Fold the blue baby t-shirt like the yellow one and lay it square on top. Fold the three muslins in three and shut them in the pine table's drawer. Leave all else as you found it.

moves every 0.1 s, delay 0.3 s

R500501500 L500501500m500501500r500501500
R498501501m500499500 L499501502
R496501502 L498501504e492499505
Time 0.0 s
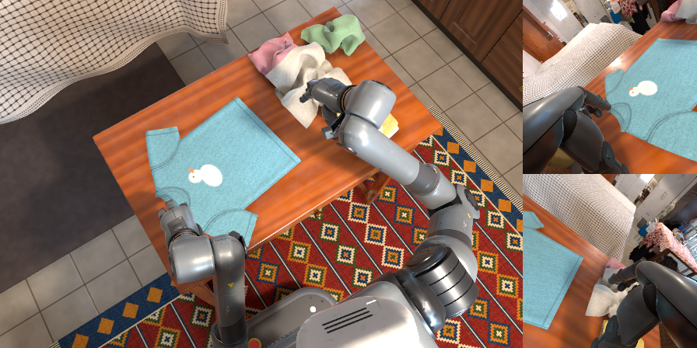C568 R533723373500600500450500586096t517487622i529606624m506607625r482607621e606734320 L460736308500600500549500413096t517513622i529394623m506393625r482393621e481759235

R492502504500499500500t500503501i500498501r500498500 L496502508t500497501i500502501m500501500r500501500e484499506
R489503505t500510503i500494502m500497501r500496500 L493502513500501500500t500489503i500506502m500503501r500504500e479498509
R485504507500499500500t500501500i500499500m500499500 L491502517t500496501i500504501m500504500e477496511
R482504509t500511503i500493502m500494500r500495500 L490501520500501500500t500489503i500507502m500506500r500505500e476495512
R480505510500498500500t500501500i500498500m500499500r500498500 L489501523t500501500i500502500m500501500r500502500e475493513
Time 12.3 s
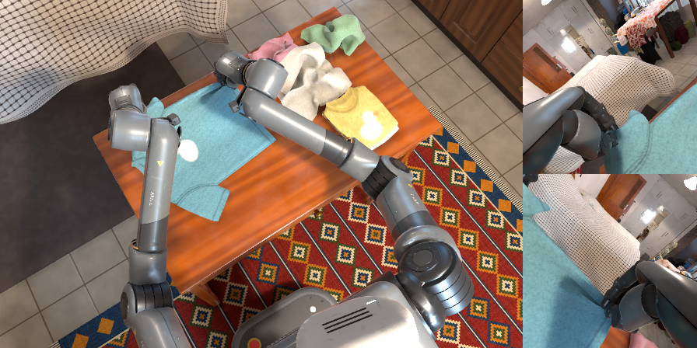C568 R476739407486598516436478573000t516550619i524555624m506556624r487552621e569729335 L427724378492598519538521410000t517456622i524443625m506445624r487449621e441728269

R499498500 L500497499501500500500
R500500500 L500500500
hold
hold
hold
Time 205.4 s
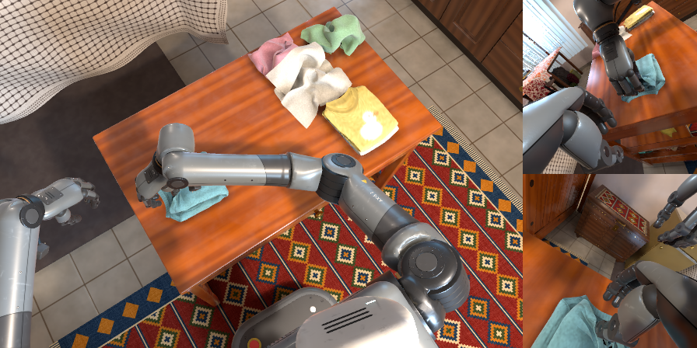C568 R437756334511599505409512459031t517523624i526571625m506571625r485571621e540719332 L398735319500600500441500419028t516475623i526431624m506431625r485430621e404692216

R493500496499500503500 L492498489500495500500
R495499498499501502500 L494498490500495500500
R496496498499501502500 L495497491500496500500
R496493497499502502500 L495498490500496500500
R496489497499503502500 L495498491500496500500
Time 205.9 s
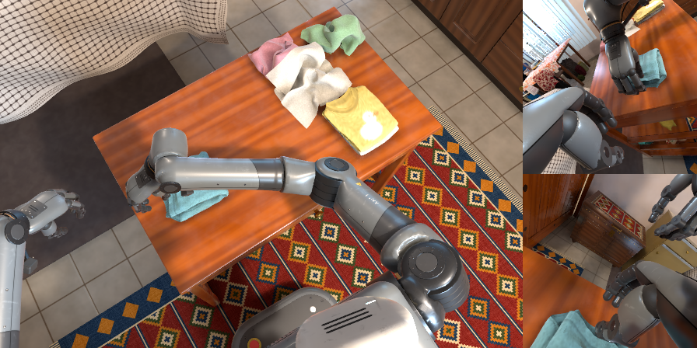C568 R432756331506600503409507459032t517523624i526571625m506571625r485571621e537720330 L392734312500600500450500414029t516476623i526431624m506430625r485430621e405688208

R497486498500503502500 L496498491500496500500
R497484499500503502500 L496498492500496500500
R498484499499504502500 L497499493500496500500
R499486499499504502500 L498499494500497500500
R499488499500503501500 L499499495500498500500
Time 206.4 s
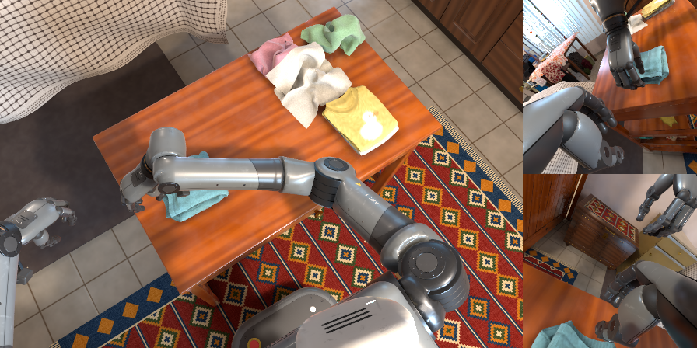C568 R429751330503600501407503463032t517523624i526571625m506571625r485571621e537719331 L390732307500600500457500410029t516476623i526431624m506430625r485430621e406684203

R500491500500502501500 L499500497500498500500
R500495500 L499501498
R500499500
hold
hold
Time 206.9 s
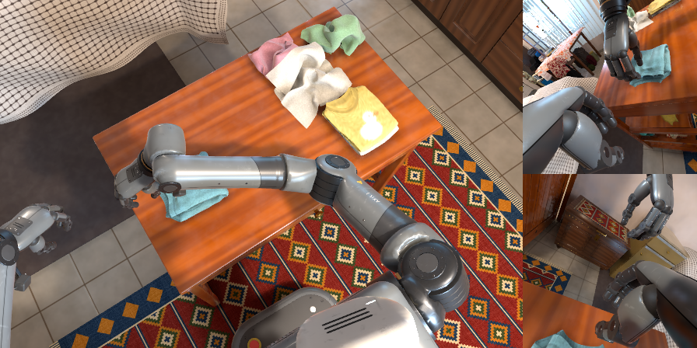C568 R429743329500600500405500469032t517523624i526571625m506571625r485571621e537718331 L388731304500600500462500408029t516476623i526431624m506430625r485430621e407681200

R503500502i500501500m500501500
R507500504t500499500r500501500
R511500506499499501500i500501500m500501500
R515499508499498502500t500498500i500502500m500502500r500502500
R519499512499497502500
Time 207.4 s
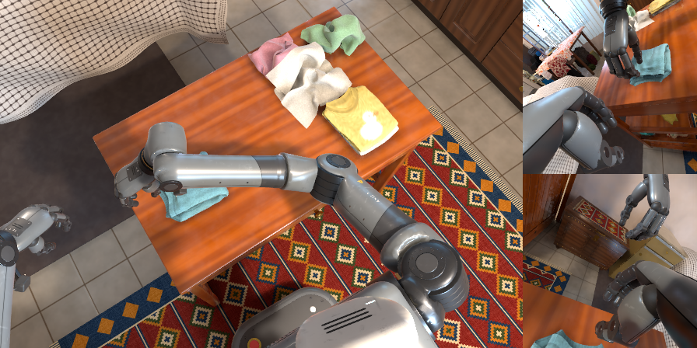C568 R429742330500600500405500469032t517523624i526571625m506571625r485572621e537718332 L388731304500600500462500407029t516476623i526431624m506430625r485430621e407680199

R522499513499496503500t500498500i500502500m500502500r500502500e522502509
R524499514499496503500t500498500
R525500515498496502500t500498500i500502500m500502500r500502500
R525501514498496502500
R525502515499496503500t500498500i500502500m500502500r500502500
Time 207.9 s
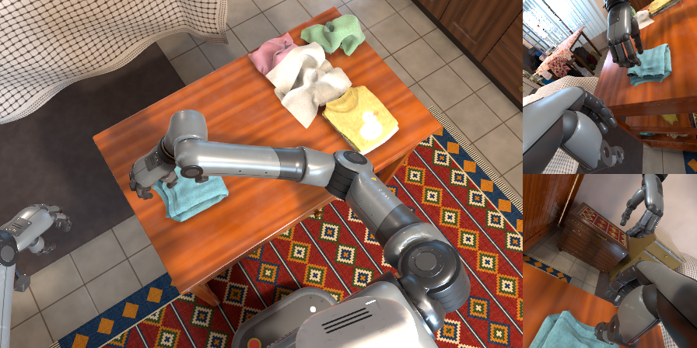C568 R439741335495600498407495464037t516520624i526574625m506574625r485574621e546720335 L388731304500600500462500407029t516476623i526431624m506430625r485430621e407680199

R526504516499496503500
R528506516498495503500t500498500i500502500m500502500r500502500
R528510516498495503500i500501500
R526513516498495503500t500498500i500501500
R522514514498496502500
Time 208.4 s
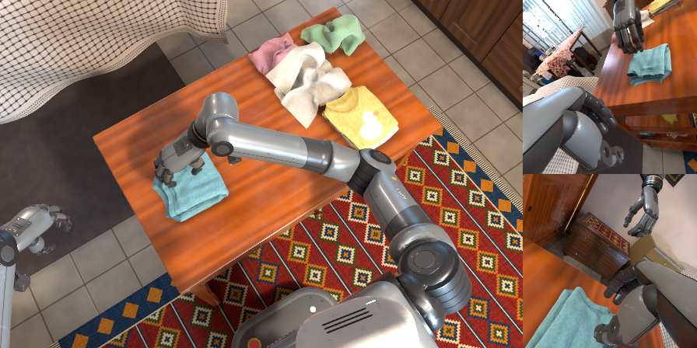C568 R453742344490599496410489457042t516518624i526576625m506576625r485576621e559723337 L388731304500600500462500407029t516476623i526431624m506430625r485430621e407680199

R517516510498497502500
R511519507
R506522504499500501500
R504522502
R503520501
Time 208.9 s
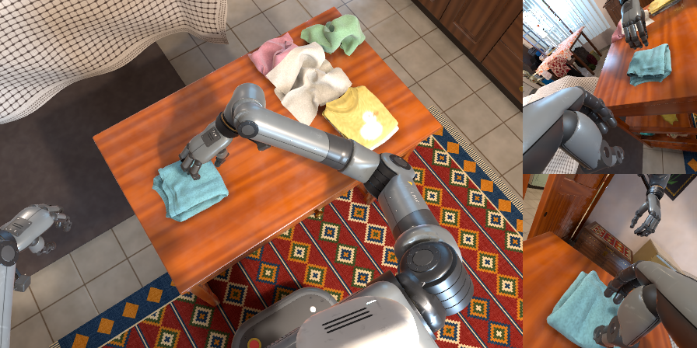C568 R465749351485598491415482451045t516516624i526577625m506577625r485578621e570727336 L388731304500600500462500407029t516476623i526431624m506430625r485430621e407680199

R501516500
R500512500
hold
R500502500500500501500
hold
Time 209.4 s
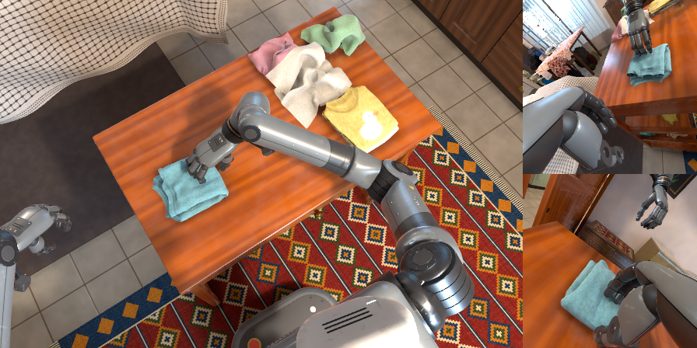C568 R466759351484598491415481451045t516516624i526577625m506577625r485578621e572731333 L388731304500600500462500407029t516476623i526431624m506430625r485430621e407680199

R501501500
hold
R500501500
hold
hold
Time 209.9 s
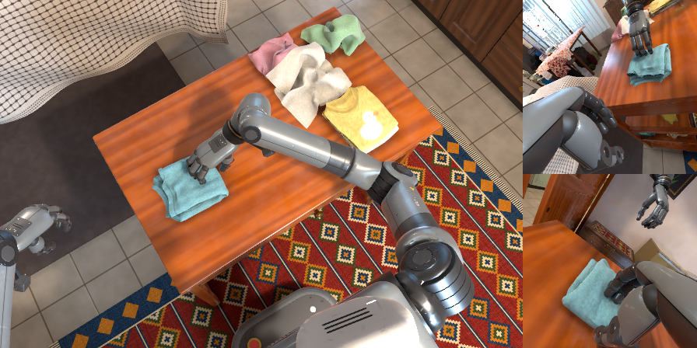C568 R467760351483598491415481451045t516516624i526577625m506577625r485578621e573731333 L388731304500600500462500407029t516476623i526431624m506430625r485430621e407680199

R500502500
R500504500
R499505499
R499505499
R500505500
R500505500
R499505500
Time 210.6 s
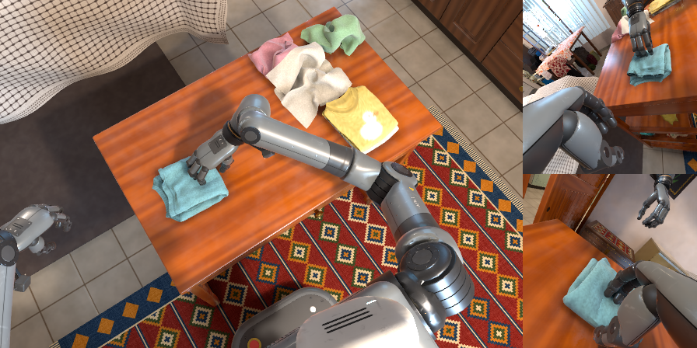C568 R466761351483598490415481451045t516516624i526577625m506577625r485578621e572732333 L388731304500600500462500407029t516476623i526431624m506430625r485430621e407680199

R499506500
R500505499
R500505499t501502500i500498500m500498500r500498500
R499505500t501505500m500499500r501494500
R499505500t500502500i500499500m500499500r500498500
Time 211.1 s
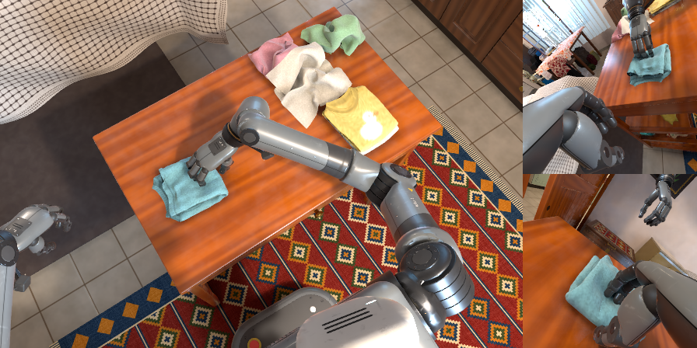C568 R466763351483598490415481451045t516516624i526577625m506577625r485578621e572732332 L388731304500600500462500407029t516476623i526431624m506430625r485430621e407680199

R500505499t500503500i500498500m500499500r500496500 L500501500
Rt501515497i499492499m500495499r500496500
Rt502527493i499485497m500492498
R499505500t503532489i499481495m500489497r500496500
Rt502522492i499486496m500490498r500495500
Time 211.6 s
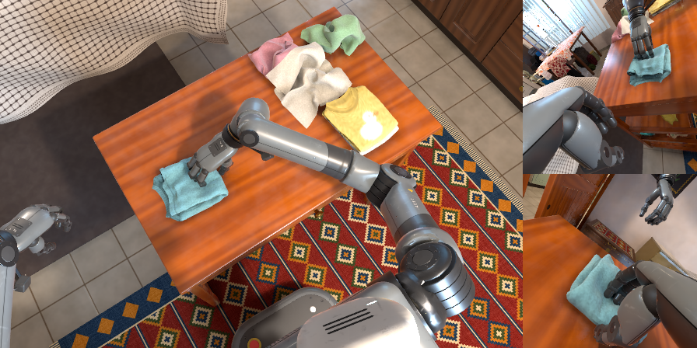C568 R466764351483598491415481451041t516518624i526575625m506576625r485573621e572733332 L388731304500600500462500407029t516476623i526431624m506430625r485430621e407680199

R500503500t501507498i499493499r501494500
R500504500t500499502i500497500m500496500r500494500
R500505500t500495503i500498501m500497501r500495499
R501505500t499493503i500500501r500495499
R501506500t499493503i500501501
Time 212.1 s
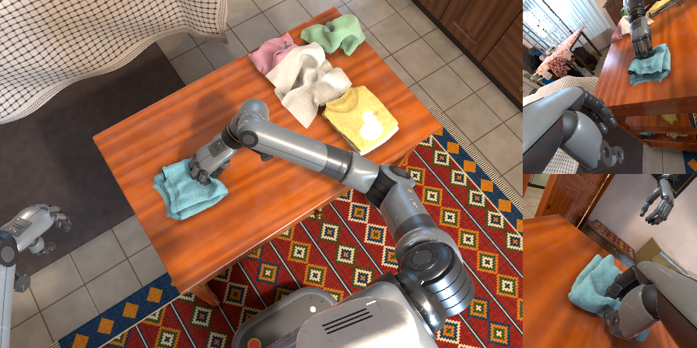C568 R465765351483598491415480451003t518544618i525561623m506566623r486566622e572733332 L388731304500600500462500407029t516476623i526431624m506430625r485430621e407680199

R501506501r500496500
Rt500496502i500502501m500499501
Rt500496501i500503501m500500501r500499500
Rt500494501i500505501m500502501r500503500
Rt499492501i501506501m500503501r499506500
Ri501506501r499506500
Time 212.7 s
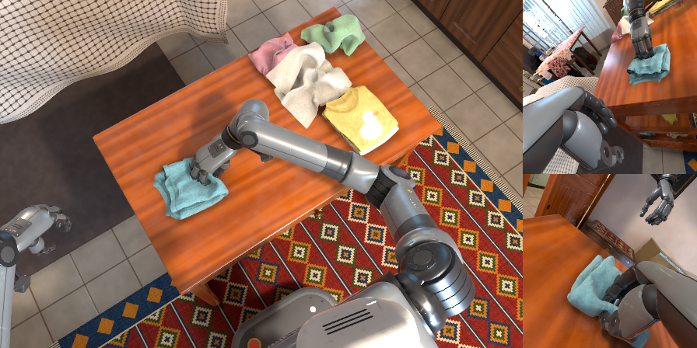C568 R465765351482598491415480451012t517534622i525561624m506564624r486561621e572733332 L388731304500600500462500407029t516476623i526431624m506430625r485430621e407680199

Rt499492501m500503500r500505500
Rt499495501i500501500m500500501r500501500
Rm500501501r500499500
Rt500503500i500497499m500499500r501494500
Rt501511497i499493498m500497499
Rt502518494i499489497m500495498
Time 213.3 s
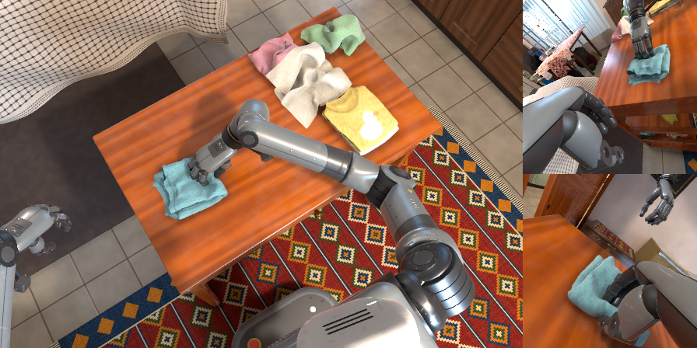C568 R465765351483598491415480451019t517531622i525566625m506567624r486567621e572733332 L388731304500600500462500407029t516476623i526431624m506430625r485430621e407680199

Rt503525489i499485495m500492497
Rt502520491m500492498r500498500
Rt502518492i499488496r500497500
Ri499487495m500493498
R501506501t503519491i499485495m500492498r500497500
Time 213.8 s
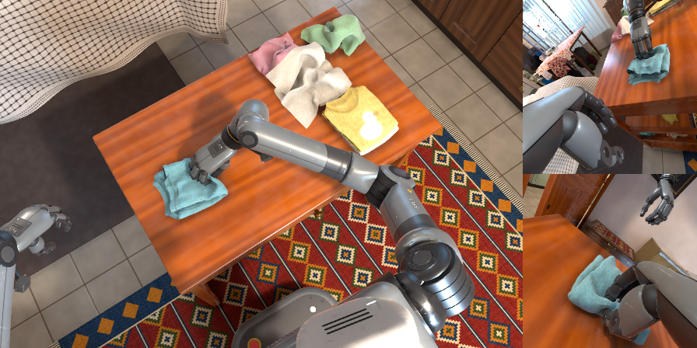C568 R465765351482598491415480451003t518542619i525559623m506564623r486562621e572733332 L388731304500600500462500407029t516476623i526431624m506430625r485430621e407680199

Rm500491498r500497500
hold
R501507501t503520490i499484494m500491497r500496499
Rt503521490m500491497
R502507501
Ri499483493m500491497
hold
R501507501499500498500t503522489r500497500
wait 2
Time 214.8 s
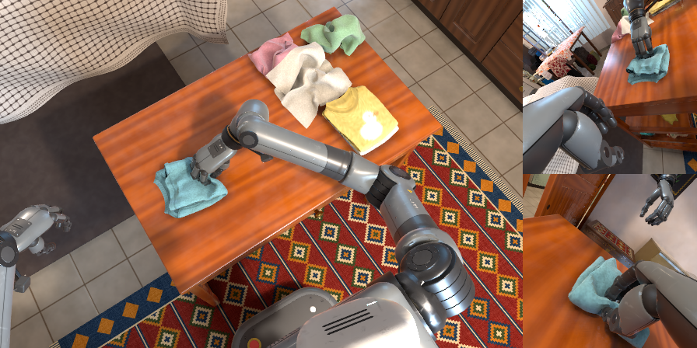C568 R465765351482598491415480451001t518543620i525559624m506562623r486558621e572733332 L388731304500600500462500407029t516476623i526431624m506430625r485430621e407680199

R500501501500500499500
R500500500500500498500r500494497
R500497500500500497500m500491497
R498490499501500497500m500491497
R497483498501501497500r500498499
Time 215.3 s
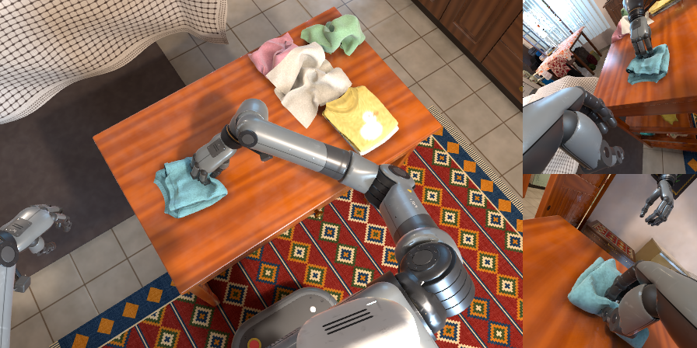C568 R465764351483598491415480451000t518543620i525559624m506561624r487557621e571733332 L388731304500600500462500407029t516476623i526431624m506430625r485430621e407680199

R496479498501500497500r500499500
R496477498502500497500i499482493m500491496
R495477498502500496500
R495477498502499496500t503523489r500498500
R495476498503498496500
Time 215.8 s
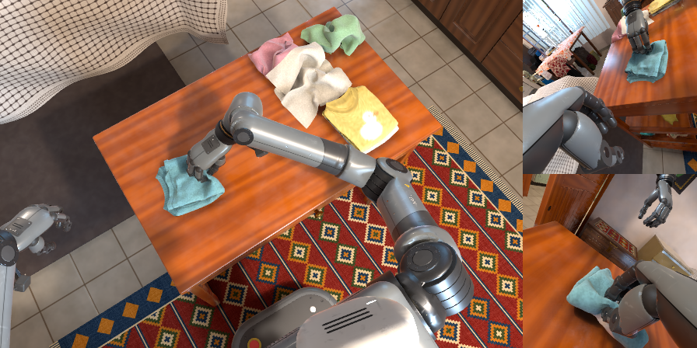C568 R464756350488599492414486451000t518543620i525559624m506560624r487553620e569730334 L388731304500600500462500407029t516476623i526431624m506430625r485430621e407680199

R496476498503497495500m500491496
R496476498503496495500t503524488i498481492m500490496r500498499
R497477498503496496500r500497499
R498477500503496496500
R501477502503495495500
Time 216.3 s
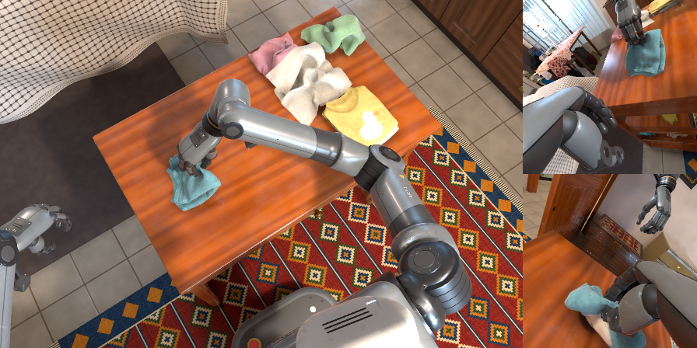C568 R462743349497600497415496447000t518543621i525559624m506560624r487552620e564722339 L388731304500600500462500407029t516476623i526431624m506430625r485430621e407680199

R504476503503493495500
R507475505503491495500
R509476506503490496500
R511480507503490496500
R512484508503490496500
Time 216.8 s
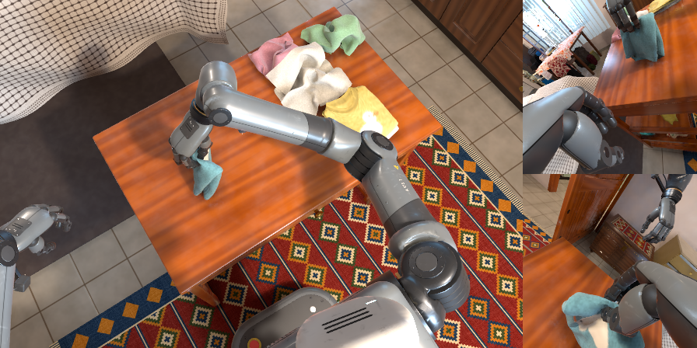C568 R462729350506600503422506438000t518543621i525559624m506560624r487550619e557712342 L388731304500600500462500407029t516476623i526431624m506430625r485430621e407680199

R512489508503490497500
R513493508503490498500
R514496509503490498500e505485505
R515497509502490497500e508481506
R516497510502490498500e510481506
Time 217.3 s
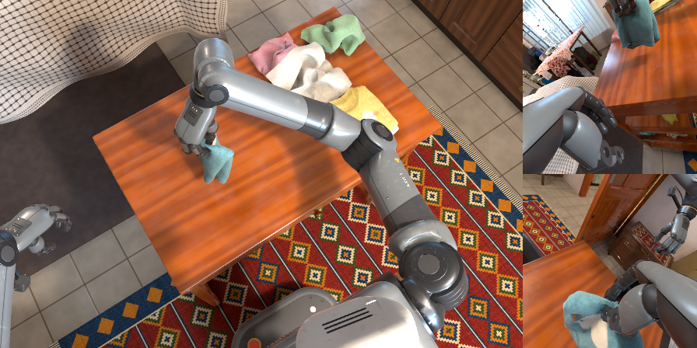C568 R469720354510599511436515425000t518543621i525559624m506560624r487550619e554704345 L388731304500600500462500407029t516476623i526431624m506430625r485430621e407680199

R517497510502490498500e510480506
R518497511502489498500e510480505
R519497511502489499500e512482504
R519497512502490499500e513483503
R520498512502490499500e513481503
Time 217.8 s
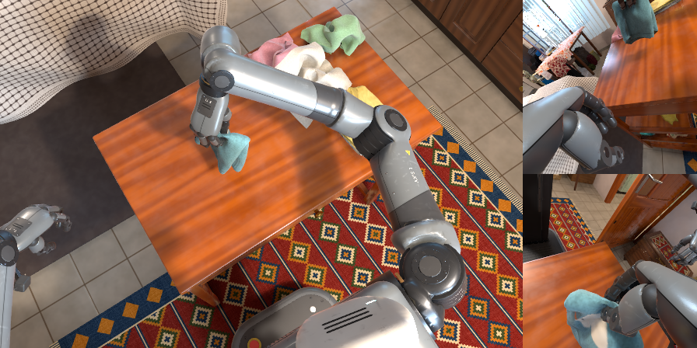C568 R477717360511598517452521415000t518543621i525559624m506559624r487550619e559695347 L388731304500600500462500407029t516476623i526431624m506430625r485430621e407680199

R521498512502489499500e515484502
R521498512502489499500e513484502
R521499513502490499500e514483501 Le500498501
R522499513502490499500e514482500
R522499512502490499500e515484499
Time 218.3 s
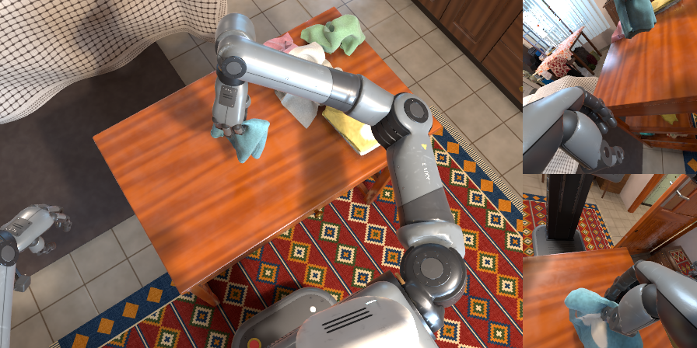C568 R488716367508597523471525408000t518543621i525559624m506559624r487550619e567686349 L388731304500600500462500407029t516476623i526431624m506430625r485430621e407680199

R521499512502490500500e513485499
R521500513502490500500e512491499
R521500513502490499500e512491498
R521500512502490499500e511487498
R521501512502491500500e512491498
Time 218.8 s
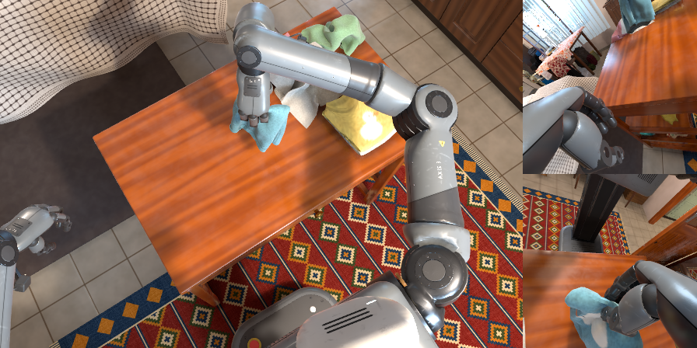C568 R500715374504596528489529405000t518543621i525559624m506559624r487550619e575678349 L388731304500600500462500407029t516476623i526431624m506430625r485430621e407680199

R521500512502491500500e512495498
R521501512501491500500e511494498
R520501512501492500500e511490497
R521501512502492500500e512492497
R521501512502491500500
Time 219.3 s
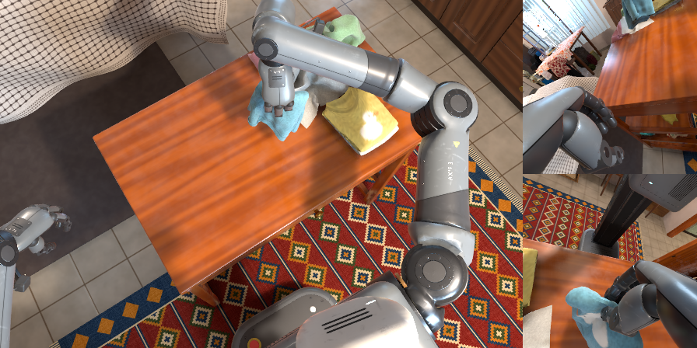C568 R511715381498595532507532406000t518543621i525559625m506559624r487550619e582674348 L388731304500600500462500407029t516476623i526431624m506430625r485430621e407680199

R521501512502491500500
R521501512502492500500
R521500512502492500500
R521501512502492500500
R521501512501492500500
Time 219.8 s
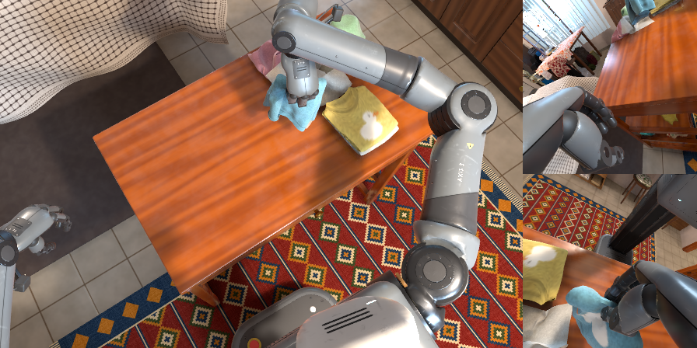C568 R523715388493594534522535409000t518543621i525559625m506559624r487550619e589672346 L388731304500600500462500407029t516476623i526431624m506430625r485430621e407680199

R522501513501492500500
R522501513502493500500
R521502512502493500500
R521501512501492501500
R522501513501492501500e510496495
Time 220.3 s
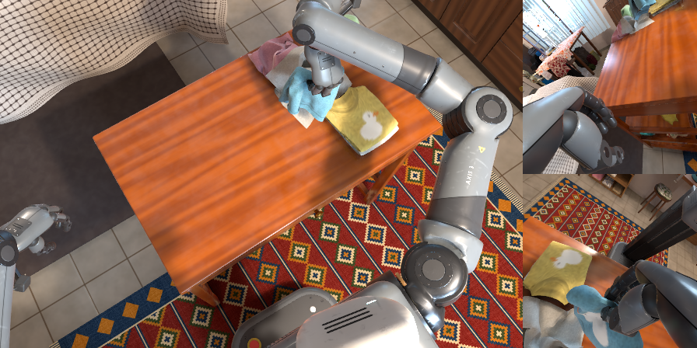C568 R534715395487593535536537414000t518543621i525559625m506559624r487550619e595672344 L388731304500600500462500407029t516476623i526431624m506430625r485430621e407680199

R522502513501493500500e509496495
R521502512501493500500e509498495
R520502512501493500500e507498496
R518501511501495500500
R514501508501496501500
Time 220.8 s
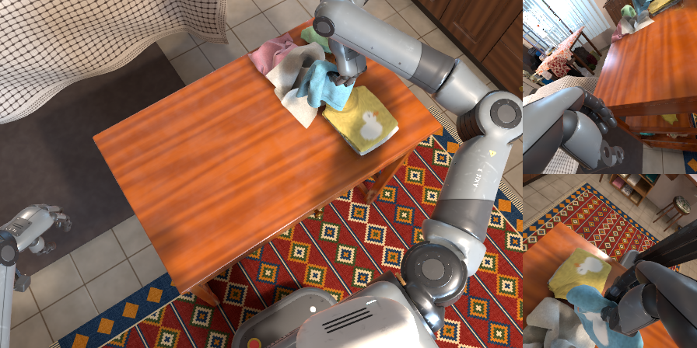C568 R546715402480592534547540421000t518543621i525559625m506559624r487550619e601672342 L388731304500600500462500407029t516476623i526431624m506430625r485430621e407680199

R510502505501497500500
R507501504501498500500
hold
R501501500
hold
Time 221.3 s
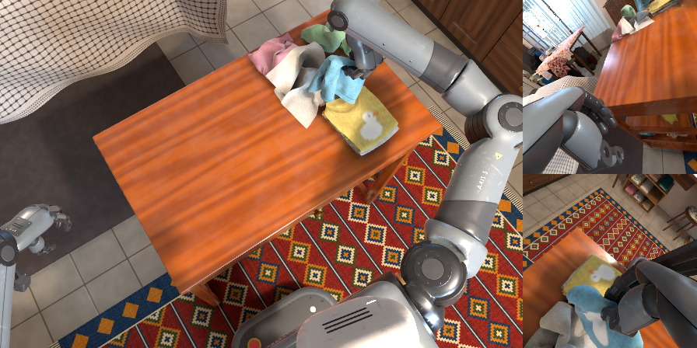C568 R554716406477591534553541426000t518543621i525559625m506559624r487550619e604671340 L388731304500600500462500407029t516476623i526431624m506430625r485430621e407680199

hold
hold
hold
hold
hold
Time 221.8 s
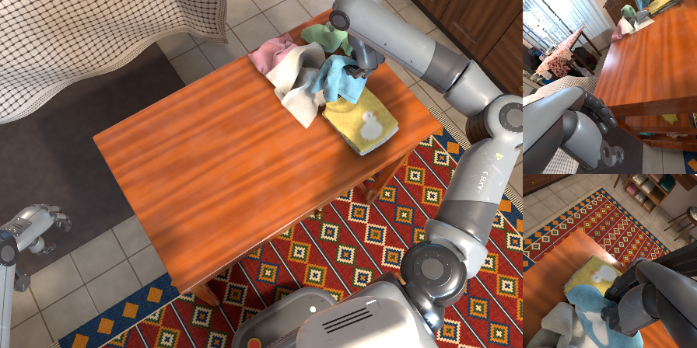C568 R554716407476591534553541426000t518543621i525559625m506559624r487550619e605671340 L388731304500600500462500407029t516476623i526431624m506430625r485430621e407680199

hold
hold
hold
hold
hold
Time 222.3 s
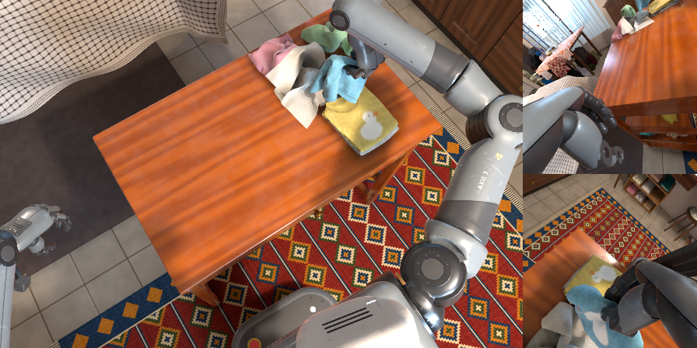C568 R554716407476591534553541426000t518543621i525559625m506559624r487550619e605671340 L388731304500600500462500407029t516476623i526431624m506430625r485430621e407680199

hold
Rr500499500
hold
hold
Rr500501500
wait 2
Rr500499500
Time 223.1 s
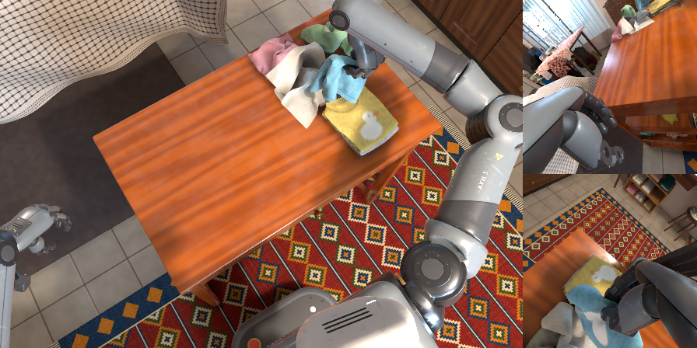C568 R554716407476591534553541426000t518544621i525559625m506559624r487549619e605671340 L388731304500600500462500407029t516476623i526431624m506430625r485430621e407680199

hold
hold
Rr500501500
hold
hold
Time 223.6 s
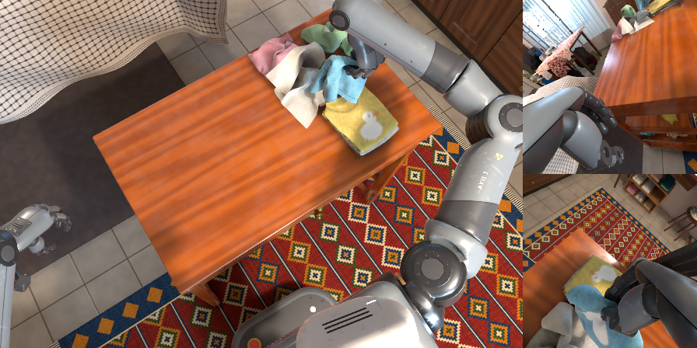C568 R554716407476591534553541426000t518544621i525559625m506559624r487550620e605671340 L388731304500600500462500407029t516476623i526431624m506430625r485430621e407680199

Rr500498499
hold
hold
hold
hold
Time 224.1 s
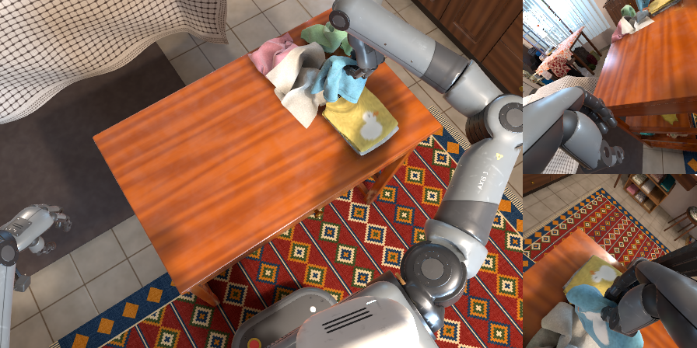C568 R554716407476591534553541426000t518544621i525559625m506559624r487551620e605671340 L388731304500600500462500407029t516476623i526431624m506430625r485430621e407680199

hold
hold
hold
hold
hold
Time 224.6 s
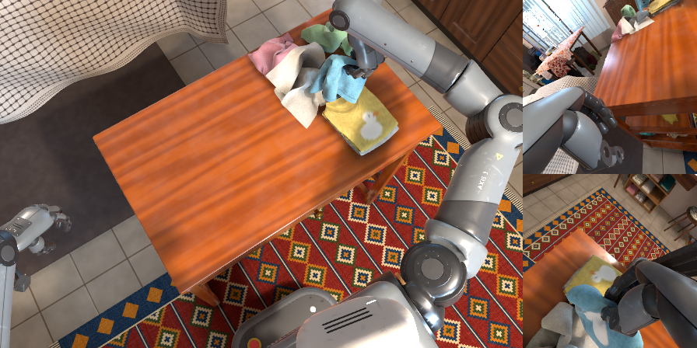C568 R554716407476591534553541426000t518544621i525559625m506559624r487549619e605671340 L388731304500600500462500407029t516476623i526431624m506430625r485430621e407680199

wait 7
R500501501501500501500
R500501501502500502500
R500501501504499503500
R500502501506499504500
R500503502507500506500
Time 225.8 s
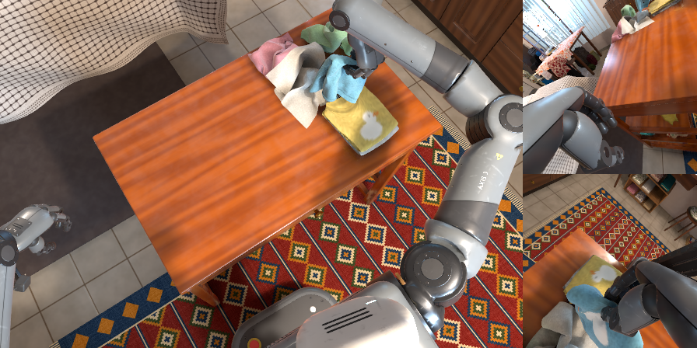C568 R554716407476591535553542427000t518544621i525559625m506559624r487549619e605671339 L388731304500600500462500407029t516476623i526431624m506430625r485430621e407680199

R499503502508500507500
R499503503510500507500
R499503503510500507500
R500503503510500508500
R500503503510500508500
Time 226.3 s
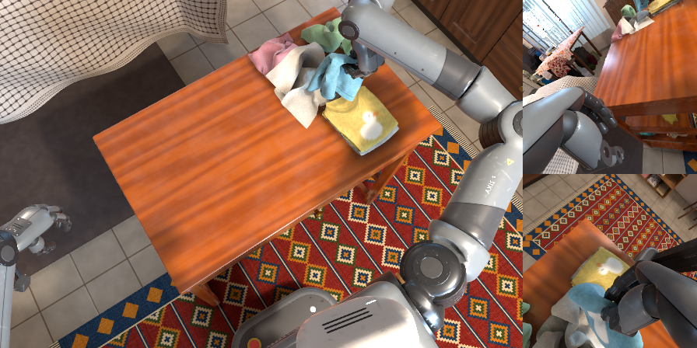C568 R554716408468584544549555432000t518543621i525559625m506559624r487549619e611671336 L388731304500600500462500407029t516476623i526431624m506430625r485430621e407680199

R500503503510500507500
R499503503509499507500
R499503502508499506500
R500503502506500505500
R500502501504500504500
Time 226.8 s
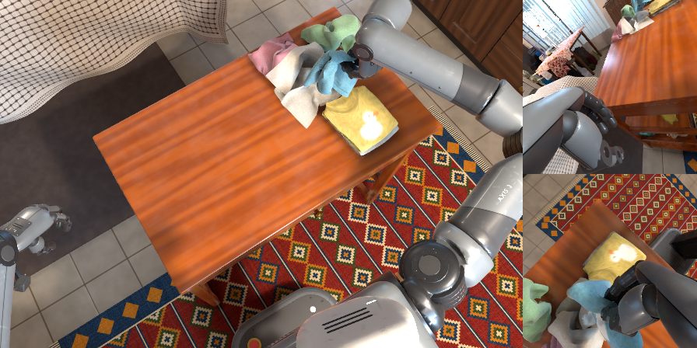C568 R553717411458568559540573445000t518543621i525559625m506558623r487549619e619669329 L388731304500600500462500407029t516476623i526431624m506430625r485430621e407680199

R500502501503500502500
R500501500502500501500
R500501500
hold
hold
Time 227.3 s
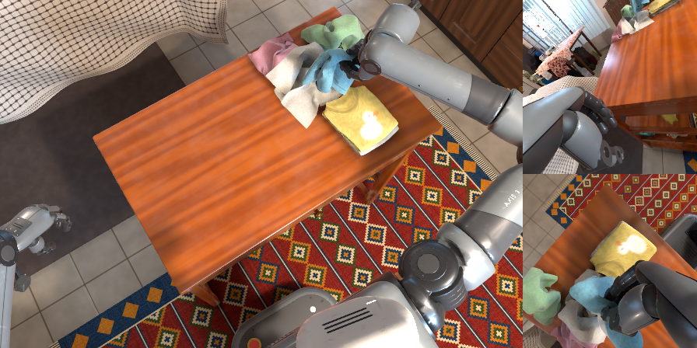C568 R552718412452558566534581453000t518543621i525559625m506558623r487549619e623668325 L388731304500600500462500407029t516476623i526431624m506430625r485430621e407680199

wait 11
R501501502
R503502504
R506503506500501500500
R508504508500502500500
R510505509500502500500
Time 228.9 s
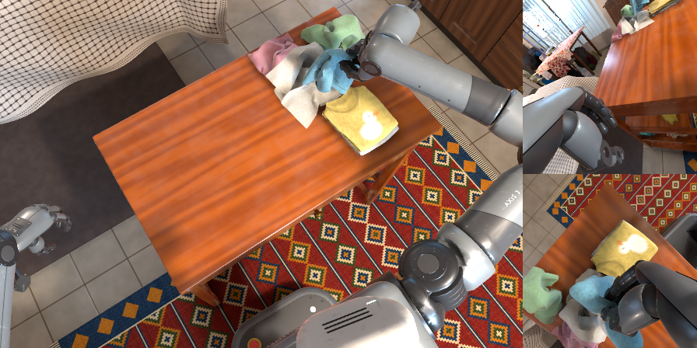C568 R552718413452557566534582454000t518543621i525559625m506558623r487549619e623668325 L388731304500600500462500407029t516476623i526431624m506430625r485430621e407680199

R511505510500502500500
R511505509500502500500
R510506508500502500500
R509506506500502500500
R507506504501502500500
